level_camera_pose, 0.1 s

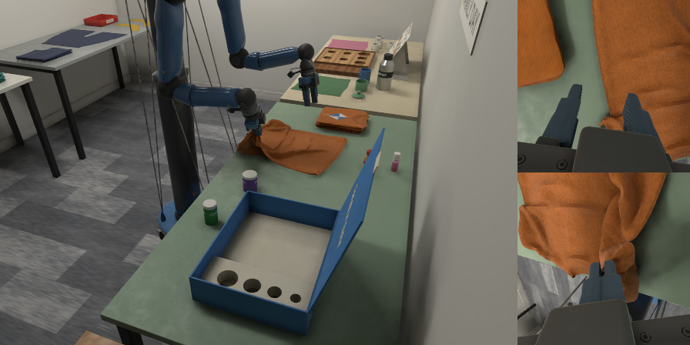R -7 752 1448, 19 86 47, -17 50 -85, 4. L 235 721 1679, 15 97 -17, -65 -3 -76, 49. Base. Camera 881, 0 55 83, 100 1 0
R498688612519586547483550415004 L559680670515597483435497424049 B500500500

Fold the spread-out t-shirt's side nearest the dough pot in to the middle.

R498688612520584551485554417006 L563679663516598487446498416046
